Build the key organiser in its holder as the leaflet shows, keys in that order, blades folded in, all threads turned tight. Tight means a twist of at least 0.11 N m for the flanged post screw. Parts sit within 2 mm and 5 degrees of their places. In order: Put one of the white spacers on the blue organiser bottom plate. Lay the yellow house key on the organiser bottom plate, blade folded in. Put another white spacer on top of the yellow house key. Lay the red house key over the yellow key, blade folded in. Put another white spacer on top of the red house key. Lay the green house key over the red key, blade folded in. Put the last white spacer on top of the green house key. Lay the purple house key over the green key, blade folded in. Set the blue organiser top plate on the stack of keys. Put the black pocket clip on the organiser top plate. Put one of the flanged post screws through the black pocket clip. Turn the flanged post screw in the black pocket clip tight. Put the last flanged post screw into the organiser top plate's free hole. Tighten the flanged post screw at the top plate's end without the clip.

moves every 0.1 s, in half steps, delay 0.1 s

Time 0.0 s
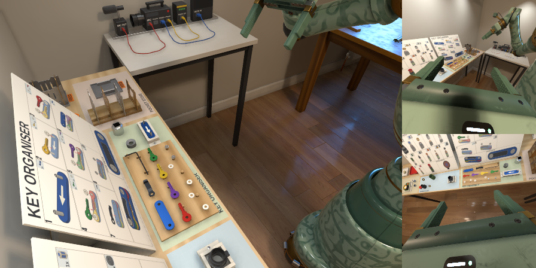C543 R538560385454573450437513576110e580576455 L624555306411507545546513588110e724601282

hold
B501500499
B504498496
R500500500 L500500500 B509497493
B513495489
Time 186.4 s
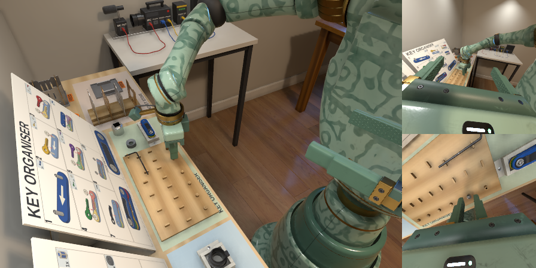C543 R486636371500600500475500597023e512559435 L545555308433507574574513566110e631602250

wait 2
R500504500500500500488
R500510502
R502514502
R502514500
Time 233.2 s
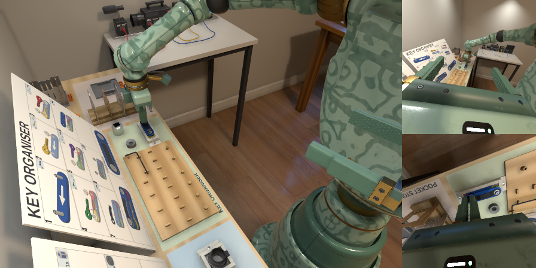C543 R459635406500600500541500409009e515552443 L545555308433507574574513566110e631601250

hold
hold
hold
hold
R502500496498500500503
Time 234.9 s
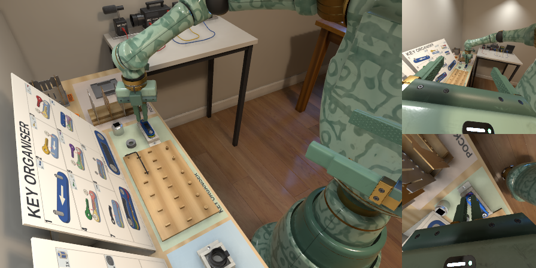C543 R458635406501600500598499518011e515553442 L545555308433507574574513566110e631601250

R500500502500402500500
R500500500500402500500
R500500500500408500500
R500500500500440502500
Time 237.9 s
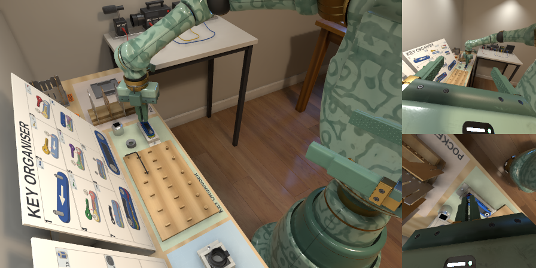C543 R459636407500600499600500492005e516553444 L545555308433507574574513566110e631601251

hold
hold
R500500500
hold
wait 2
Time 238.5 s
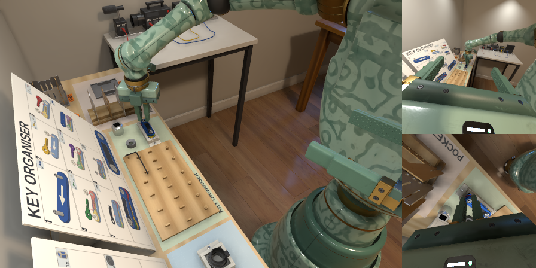C543 R459636407500600500600500492013e516553444 L545555308433507574574513566110e631601250

R502496500
R502492500
R502490498500496500500
R502488496500490500500
R503490492500482500500
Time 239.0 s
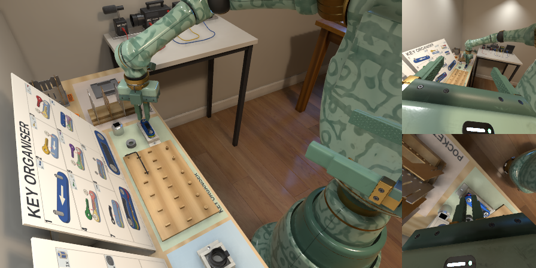C543 R460634407500600500600500493013e516553444 L545555308433507574574513566110e631601251

R507492489500476500500
R509494487500470500500
R509498485500466498500
R509500485500466498500
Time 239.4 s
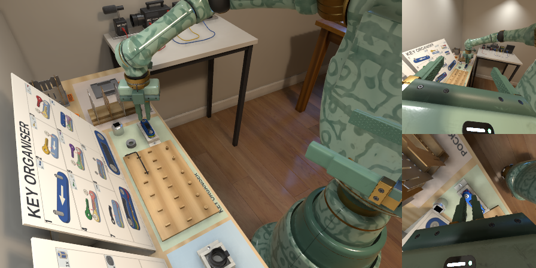C543 R461633405500600500599500510013e516552444 L545555308433507574574513566110e631601251

R509500485500466500500e496494498
R511498485500466500500
R511496485500466500500
R509498485500466500500
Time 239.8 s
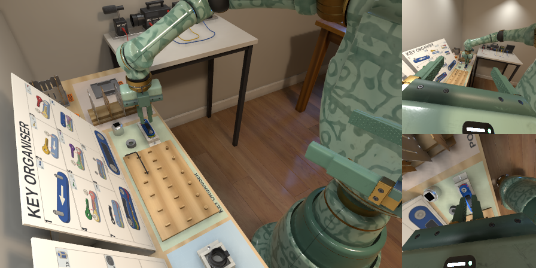C543 R463632401500600500593500536013e516552444 L545555308433507574574513566110e631602250

R509500485500466500500
R509498485500466500500
R509498485500466500500
R509498485500466500500
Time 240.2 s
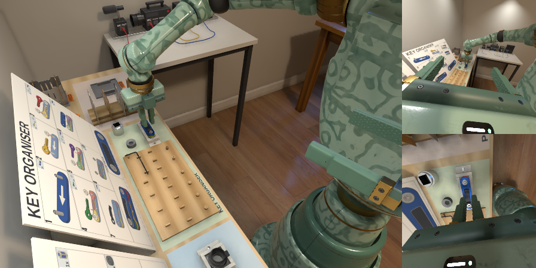C543 R465632398500600500581500559013e516552444 L545555308433507574574513566110e631602250

R509498485500466500500
R511498483500466500500
R511500483500466500500
R509502487500468500500
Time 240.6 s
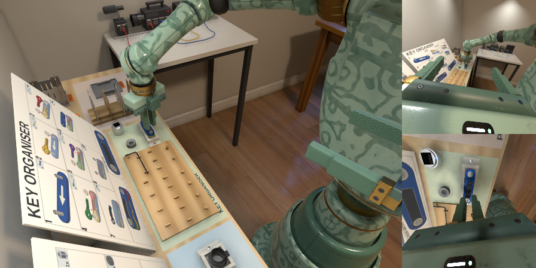C543 R467632395500600500562500578013e515553443 L545555308433507574574513566110e631602250

R507502489500474500500
R506504494500482500500
R504508496500488500500
R502508498
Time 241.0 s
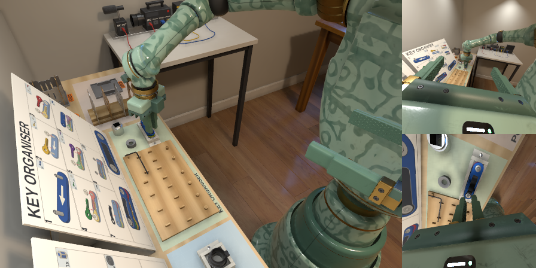C543 R468633392500600500546500589013e515554442 L545555308433507574574513566110e631602250

R500504500
R500502500
hold
hold
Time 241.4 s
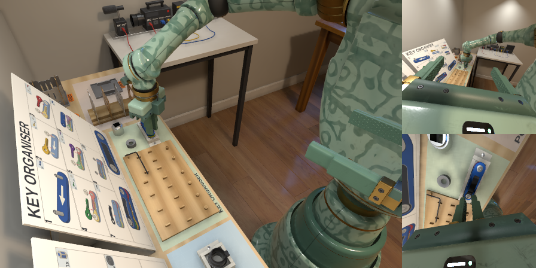C543 R468634392500600500544500590013e515554442 L545555308433507574574513566110e631602250

hold
R500502500
R500504500
R500504500
R500504500
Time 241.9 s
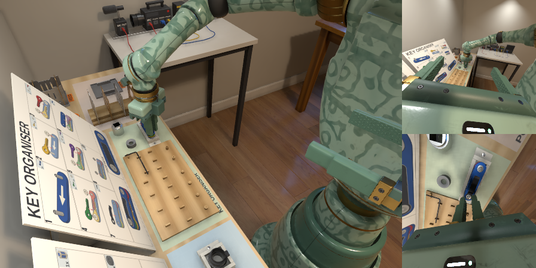C543 R468635392500600500544500590013e515554442 L545555308433507574574513566110e631602250

hold
hold
R502500502500500500487
hold
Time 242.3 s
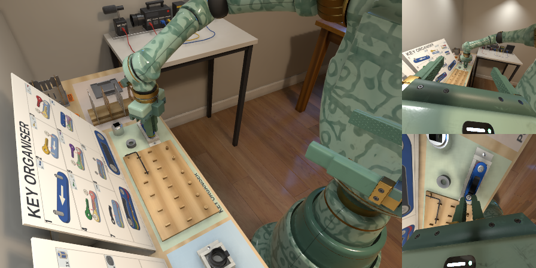C543 R468635392500600500544500590013e515555441 L545555308433507574574513566110e631602250

R500500500
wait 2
R500506500
R500514500
R500518500
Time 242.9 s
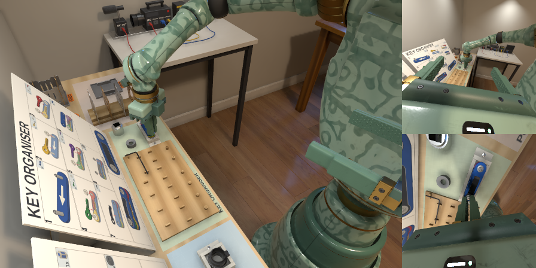C543 R468635392500600500544500590005e515555441 L545555308433507574574513566110e631601250

R500522500500506500500
R500522500500532498500
R500522498500562498500
R500522498500578498500
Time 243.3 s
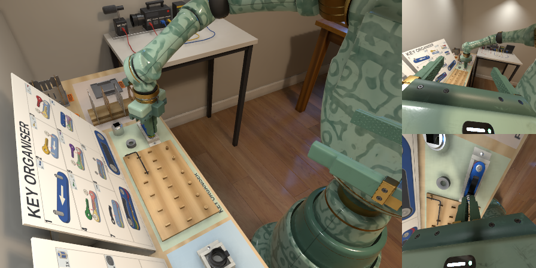C543 R468635392499600500553500585006e515555441 L546555308433507574574513566110e631601250

R498522498498580498500
R498522498498580498500
R498522500498580498500e495500492
R498522500498580498500
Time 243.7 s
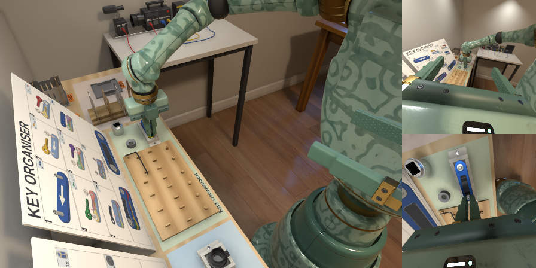C543 R467635391500600500591500541006e514555440 L546555308433507574574513566110e631602250

R498522500500576500500
R500518500500548500500
R502512500
R502506500498504498500
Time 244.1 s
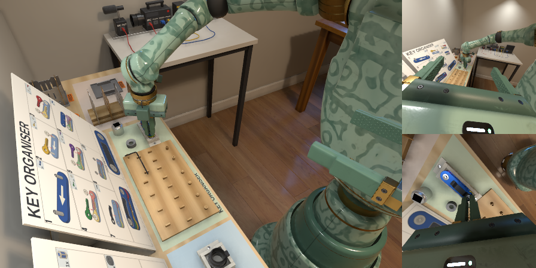C543 R467635391499600501600501493006e514554440 L546555308433507574574513566110e631601250

R502500500500502498510
R502500500500500498508
hold
hold
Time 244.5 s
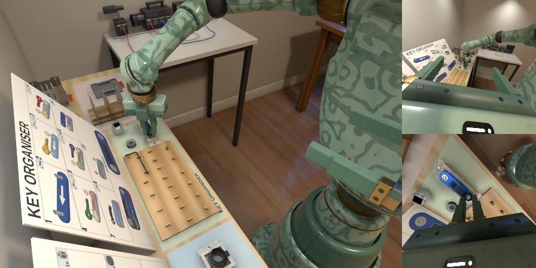C543 R467635391500600500600500492016e514554440 L545555308433507574574513566110e631601250

hold
hold
R500494500
R500488500
R502474500
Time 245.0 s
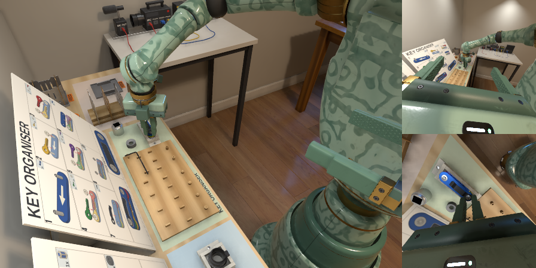C543 R467635391501600500600499492013e514554440 L545555308433507574574513566110e631601250

R502462502
R502456502504494502500
R504456500506488504500
R506464502510482503500
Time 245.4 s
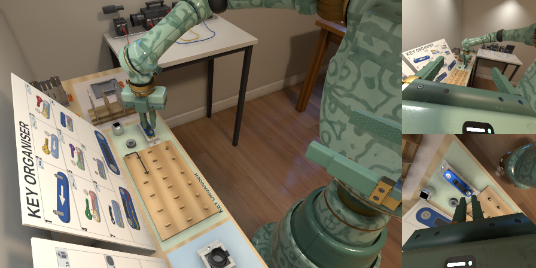C543 R467628391500600501600500494013e514551442 L545555309433507574574513566110e631601250

R508474501514476505500
R510482501519470507500
R510484501519468507540
R508484501519470507540
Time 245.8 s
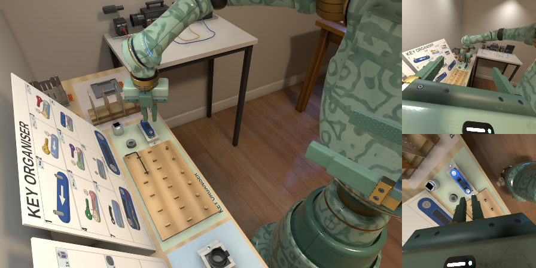C543 R469621392494599511599504511013e514549442 L545555308433507574574513566110e631601250

R508484501519470507529
R510484501518470505500
R510484501518470505500
R508484499519470507500
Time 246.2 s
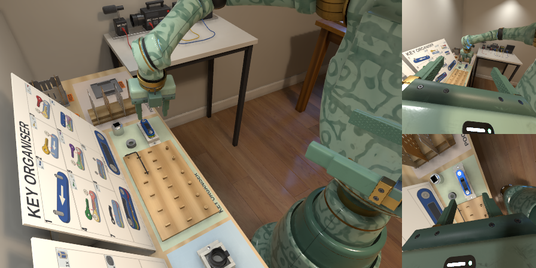C543 R470618392486597522593506535060e513548441 L545555308433507574574513566110e631601250

R508484499519470507500
R508484499517470507500
R508484499517470507500
R508486501517472507500
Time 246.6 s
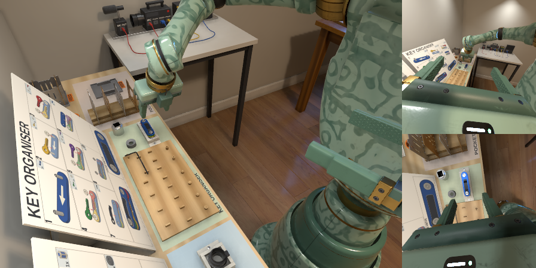C543 R472614392475592530582504557060e513548441 L545555308433507574574513566110e631601250

R506486500514476505500
R504490500512482503500
R504494500508488503500
hold
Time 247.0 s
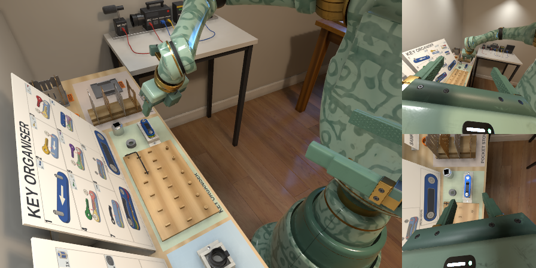C543 R473612392465587534570500571060e513548441 L545555308433507574574513566110e631601250

hold
hold
hold
hold
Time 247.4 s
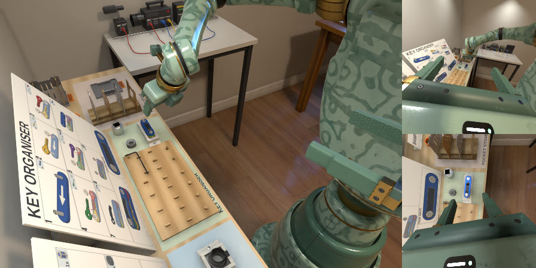C543 R474611392464586535569500573060e513548441 L545555308433507574574513566110e631601250

hold
R500498500
hold
hold
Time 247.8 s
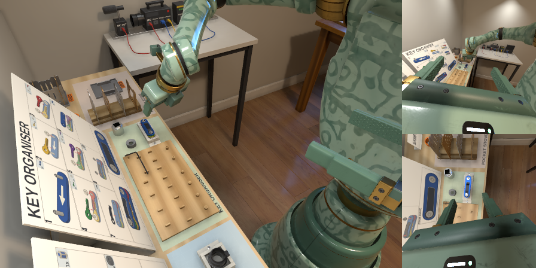C543 R474611392464587535569500573060e513548441 L545555308433507574574513566110e631601250

hold
hold
hold
hold
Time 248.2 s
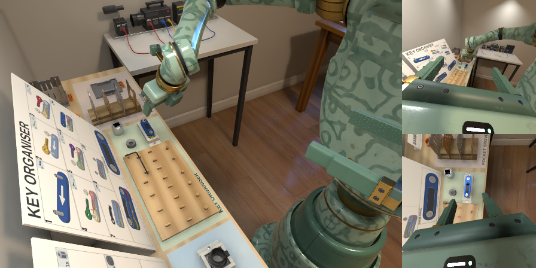C543 R474611392464587535569500573060e513548441 L545555308433507574574513566110e631601250

done
